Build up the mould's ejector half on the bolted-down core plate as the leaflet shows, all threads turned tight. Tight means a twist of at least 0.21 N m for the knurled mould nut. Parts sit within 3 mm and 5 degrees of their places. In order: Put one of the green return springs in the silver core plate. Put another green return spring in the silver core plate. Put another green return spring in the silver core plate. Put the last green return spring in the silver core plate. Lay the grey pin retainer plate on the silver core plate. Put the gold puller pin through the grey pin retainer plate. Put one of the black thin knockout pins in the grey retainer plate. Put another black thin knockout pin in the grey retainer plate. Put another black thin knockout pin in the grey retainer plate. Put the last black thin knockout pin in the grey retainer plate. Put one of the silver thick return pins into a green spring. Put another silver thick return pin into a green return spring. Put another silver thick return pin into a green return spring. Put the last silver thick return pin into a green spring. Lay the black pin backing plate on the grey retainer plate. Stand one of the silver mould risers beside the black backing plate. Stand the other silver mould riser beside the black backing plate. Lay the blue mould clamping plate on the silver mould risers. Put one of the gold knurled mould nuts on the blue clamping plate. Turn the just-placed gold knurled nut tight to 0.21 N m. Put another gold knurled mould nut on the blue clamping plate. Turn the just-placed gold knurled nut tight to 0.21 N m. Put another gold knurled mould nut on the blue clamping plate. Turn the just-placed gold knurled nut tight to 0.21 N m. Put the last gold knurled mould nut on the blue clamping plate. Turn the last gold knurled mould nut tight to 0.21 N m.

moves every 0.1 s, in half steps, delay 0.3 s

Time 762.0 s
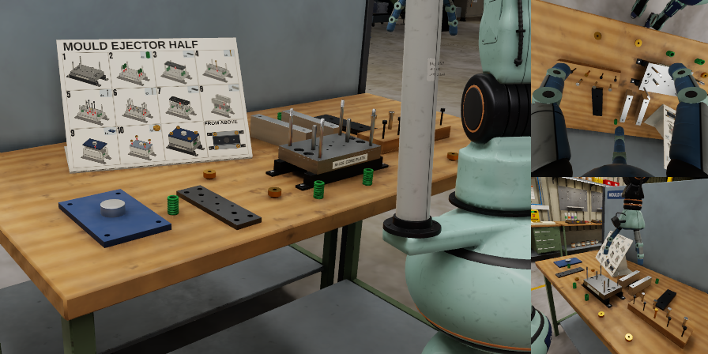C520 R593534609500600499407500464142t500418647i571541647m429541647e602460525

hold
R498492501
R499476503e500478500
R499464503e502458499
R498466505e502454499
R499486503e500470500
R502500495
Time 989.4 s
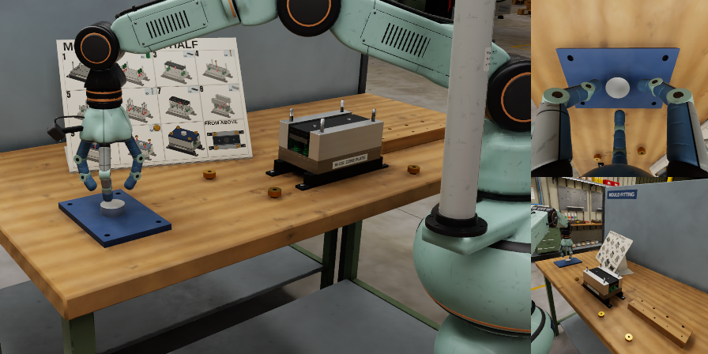C520 R437596509501600499485501599058t500463646i532519647m468519646e520513511

R505536497
R503542498
R502538499
R500524500
R500506500
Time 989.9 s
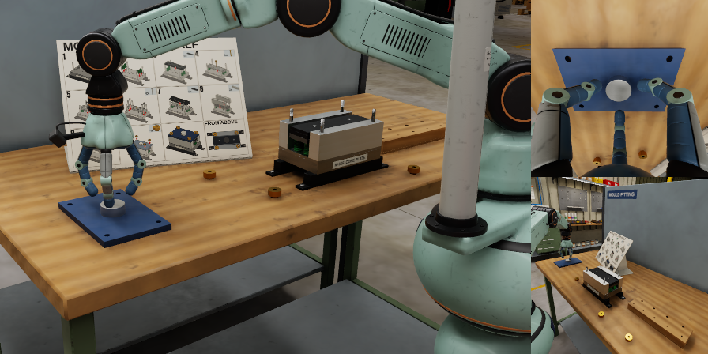C520 R437600509501600499485501599058t500463646i532519647m468519646e520514511

hold
hold
Rt500505500i494497499m505497500
Rt500504500i497499499m502499500
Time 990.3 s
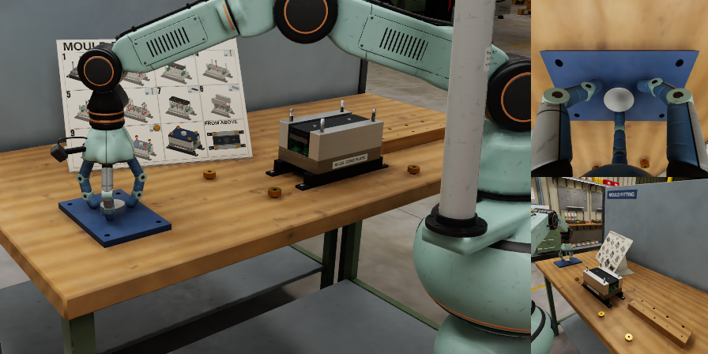C520 R437605509501600499485501599058t500463646i532519647m468519646e519516511

Rt500509498i488493496m511493497
Rt500504500i497498500m503498500
Rt500504501i498498501m503498501
Rt500502501i503502502m497501501
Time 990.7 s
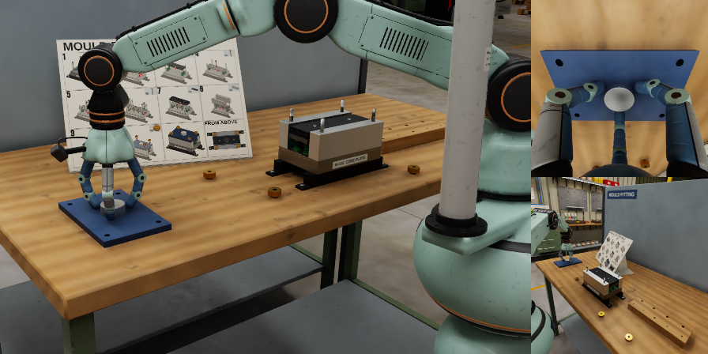C520 R437605509501600499485501599051t500467646i529517646m471517646e519516511

Rt500504501
Rt500511496i486492495m515492494
Rt500522490i472483485m529483485
Rt500528484i465480477m536479477
Rt500525487i470483481m532482481
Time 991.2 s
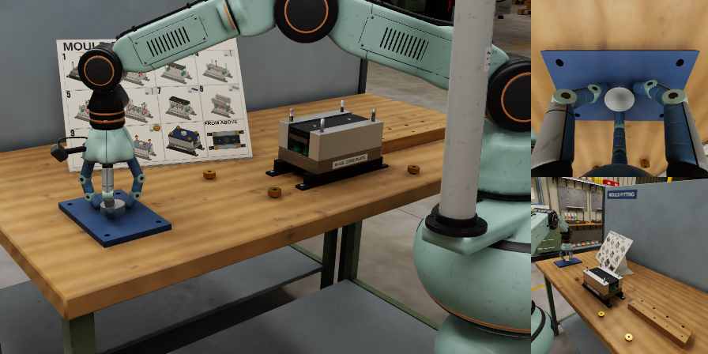C520 R437605509501600499485501599044t500472647i526515647m473515646e519516511

R498492501t500522489i473484484m529484483
R499486503t500521490i474485485m528485485
R500480500t500520491i475485486m526485486
R502476499t500519491i476486486
R502482499i476486487m525485486
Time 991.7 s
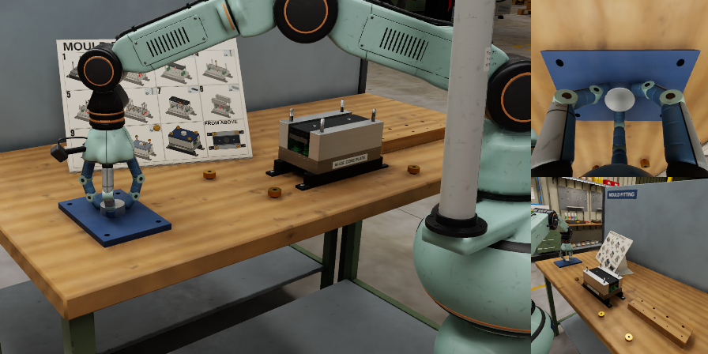C520 R437605509501600499485501599037t500475646i523513645m476513646e519516511

R500484500t500518491i477486487m524486487
Rt500518492i477487488
hold
hold
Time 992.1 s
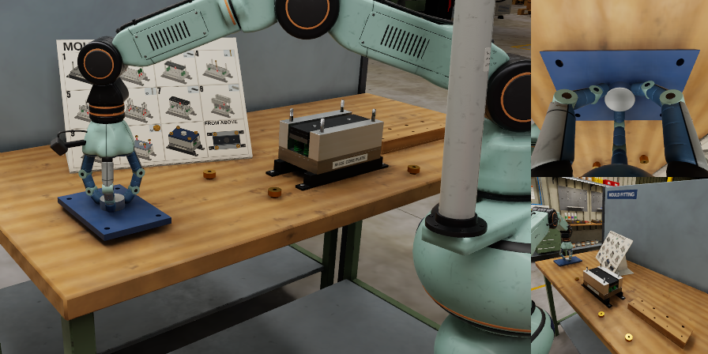C520 R437602509501600499485501599037t500474646i523513646m476514646e520514511

R503466501500508500500
R505436502500516500500
R514406508500524500500
R524392514500530500500
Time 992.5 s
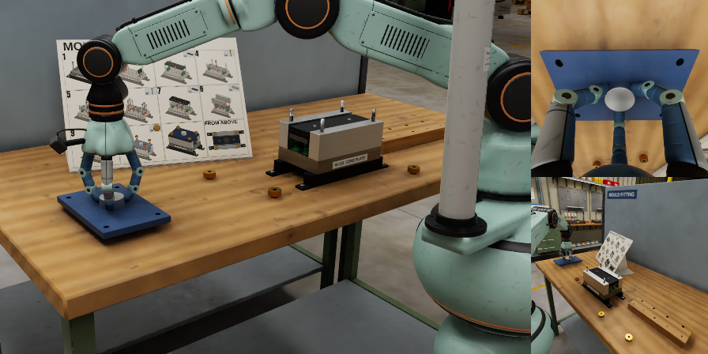C520 R437601509501600499485501599037t500474646i523513646m476514646e520514511

R539388524500534500500
R553396532500534500500
R567410540499532498500
R578424548499532498500
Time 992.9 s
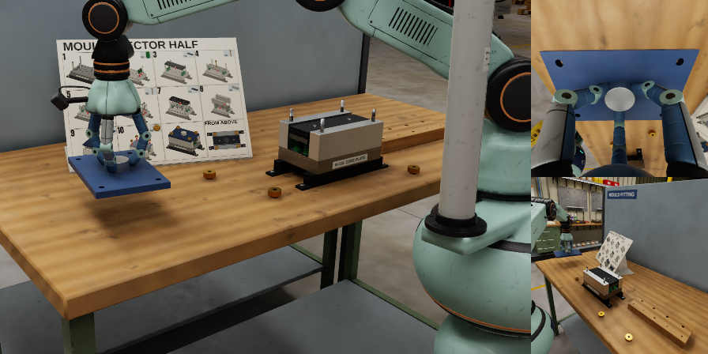C520 R441581511500600499505501600037t500474646i523513646m476514646e524503512

R586440555499534498500m523485487
R593454558501534497500
R596466560501534497500
R599476561499534498500
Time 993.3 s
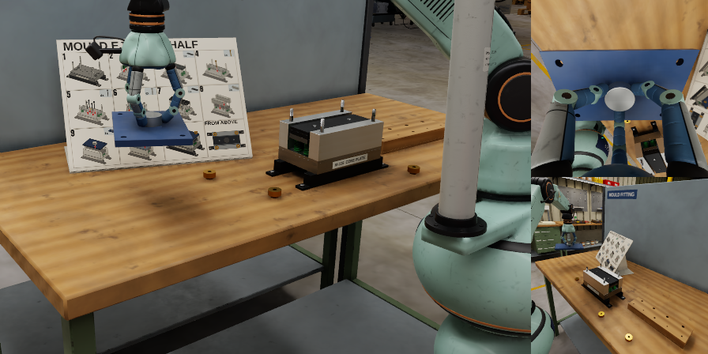C520 R456564521500600498530502595037t500474646i523513646m476514646e538483516

R599486561499532498500
R600490563501532497500
R598494564501534497500t500518492i478486487
R600496563502534499500
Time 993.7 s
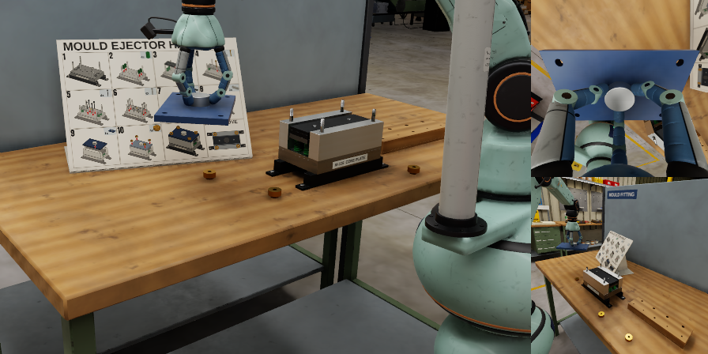C520 R477558534500600498553502585037t500474646i523513646m476513646e555469521

R600496563500532500500
R599494561499532498500
R600494563501534497500
R600496563501534497500
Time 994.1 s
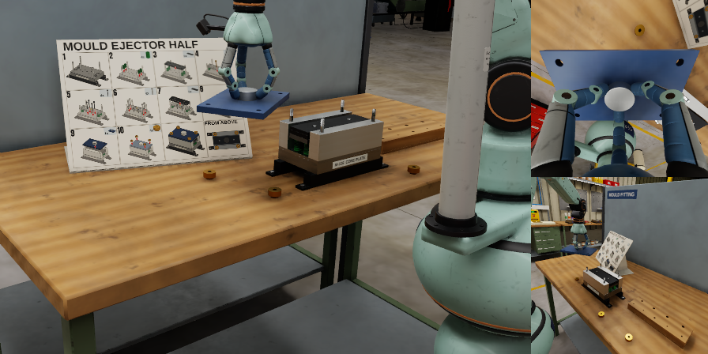C520 R498558548499600498573502568037t500474646i523513646m476513646e572460524

R600496563501532497500
R597496562502532499500
R585494553502528499500
R574496545501524497500
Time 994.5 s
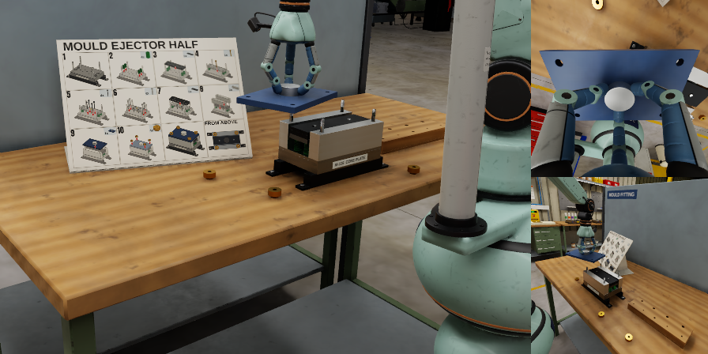C520 R520558561499600497588502548037t500474646i523513646m476513646e585456524

R561498539501520497500
R552502535501518497500
R547510531502516499500
R541520527500516500500
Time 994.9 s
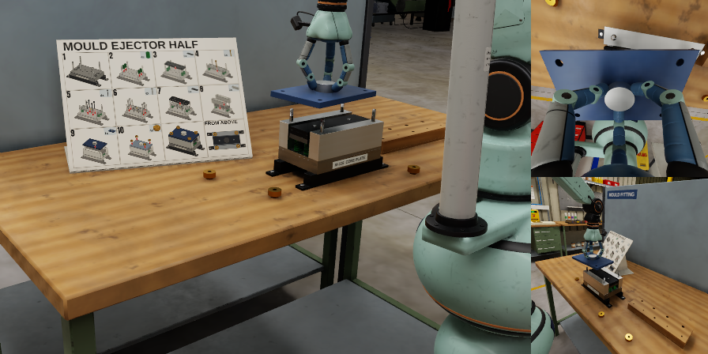C520 R538559572499600498596502529037t500474646i523513646m476513646e593454523

R525528520500512500500
R504532511
R498520504501502497500
R498504501
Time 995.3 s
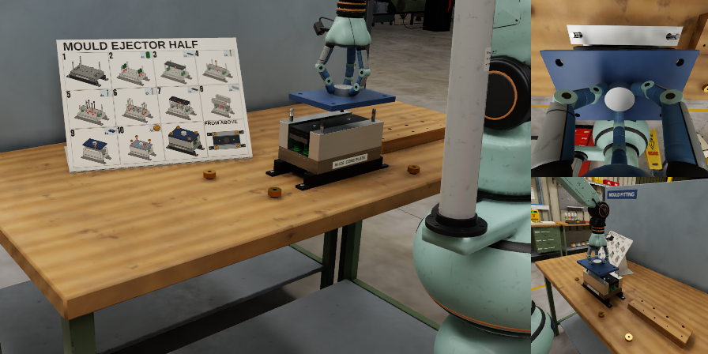C520 R547563579498600498599502516037t500474646i523513646m476513646e595454524

hold
hold
hold
R492494509
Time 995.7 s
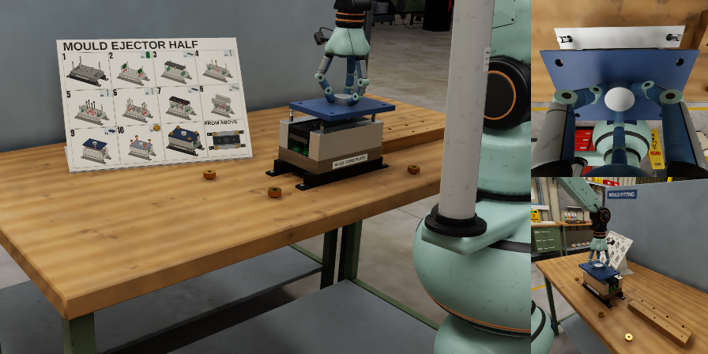C520 R547567580500600498599501515037t500474646i523513646m476513646e593455527

R483496519503498501500
R480496525
R481496522
R489498513
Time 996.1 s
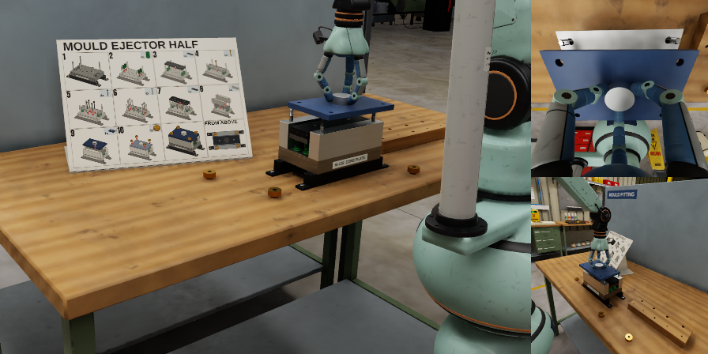C520 R546567581500600498599501515037t500474646i523513646m476513646e592455527

R498500504t500517493i478485488m523484487
R502500499
R502500499
R502502499
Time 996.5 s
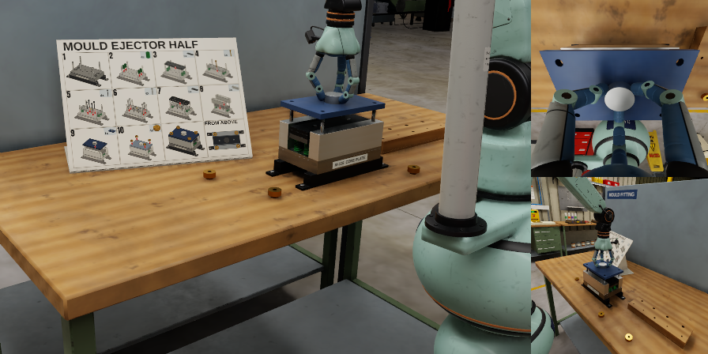C520 R543568585499600499599501516037t500474646i523513646m476513646e589456531

R500504500t500517493i480487489m522486488
R500502500
Rt500516493i481488489m521487489
hold
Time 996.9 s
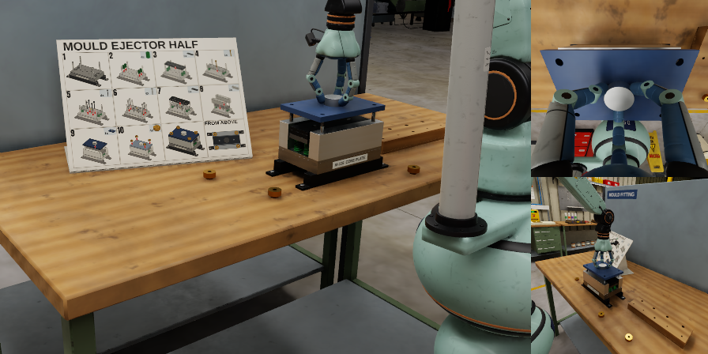C520 R543569585499600499599501516037t500473646i523512646m476512646e589457531

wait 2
R500506500
R500516500
R500520500
R500516500t500518492
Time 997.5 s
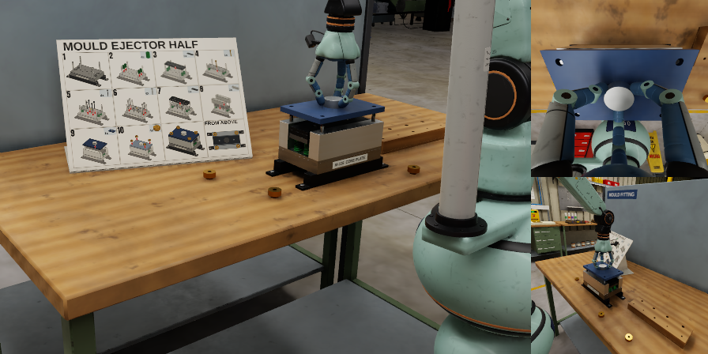C520 R543570585499600499599501516037t500473646i523512646m476512646e588457532

R500508500
R500500500
hold
Ri480487489m522486488
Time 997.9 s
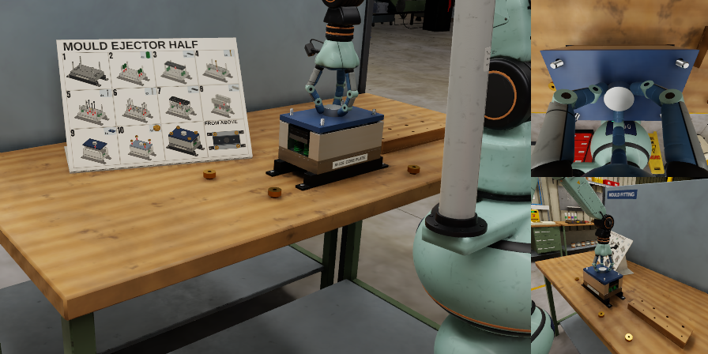C520 R543575585499600499599501516037t500473646i523512646m476512646e587458534

R500500500t500513495i485490492m517489492
Rt500505499i495496498m506496498
Rt500499500i501501500m499501500
Rt500497500i503502500m497502500
Rt500495500i504502500m496502500
Rt500493500i506504500m495504500
Rt500495500m497503501
hold
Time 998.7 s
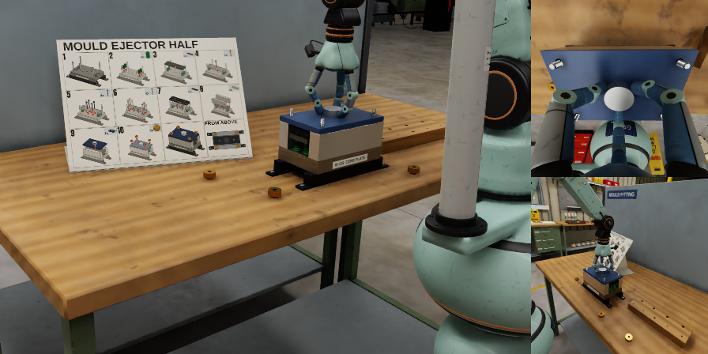C520 R543575585499600499599501516042t500471647i525513646m474513646e586458535

Ri501501501
hold
R500496500
R500484500
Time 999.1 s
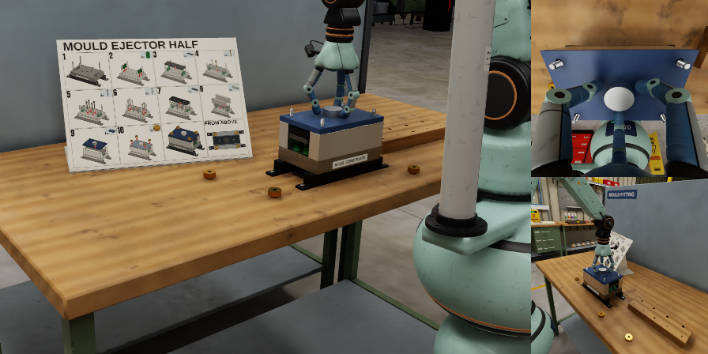C520 R543575585499600499599501516054t500465647i531517646m469517647e586458535

R500472500
R500468500
R500468500m500501500
R500480500
hold
